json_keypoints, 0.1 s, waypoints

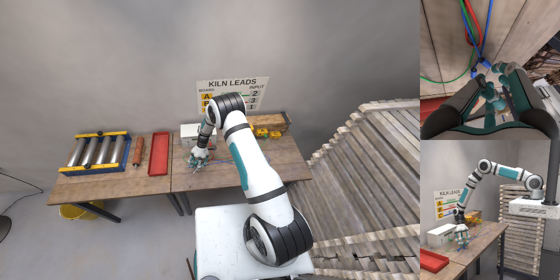R 508 214 46, -36 25 -90, -73 52 44, 38, tips 0 28 100, 17 -6 147, 16 21 146, -15 21 146, -17 -5 147. Base. Camera 17 181 974, 59 -6 -81, -10 -100 0
{"arm": {"points": [551.2, 184.1, 154.2, 529.2, 199.1, 33.7, 487.0, 229.1, 59.0], "thumb": [0.0, 28.2, 99.9], "index": [17.1, -5.8, 147.1], "middle": [15.7, 21.3, 146.4], "ring": [-15.2, 21.0, 146.5], "little": [-17.4, -5.3, 146.9]}, "base": [0.0, 0.0, 0.000]}

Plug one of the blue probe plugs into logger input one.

{"arm": {"points": [547.6, 184.4, 124.6, 526.2, 200.1, 4.1, 484.9, 231.3, 29.3], "thumb": [0.0, 27.5, 99.1], "index": [17.6, -6.0, 147.7], "middle": [16.0, 21.6, 146.5], "ring": [-15.2, 21.1, 146.5], "little": [-17.5, -5.2, 146.9]}, "base": [0.3, 0.0, 0.001]}
